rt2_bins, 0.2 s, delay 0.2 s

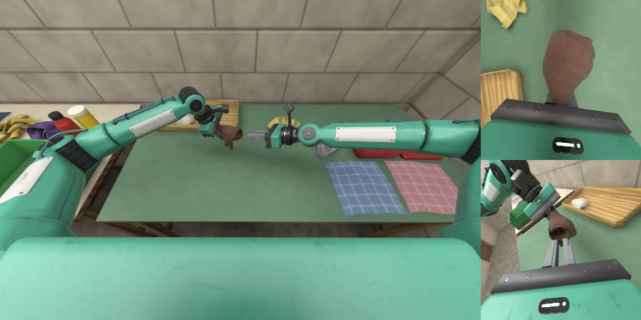R 566 -43 213, 34 88 -34, 86 -44 -27, 10. L 617 77 158, 12 -40 -91, -93 26 -24, 10. Base. Head 0 54. Camera 129 0 662, 58 0 -81, 0 -100 0

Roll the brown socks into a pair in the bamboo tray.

0 128 128 128 128 128 128 232 128 128 128 128 128 128 242 128 128 128 128 128
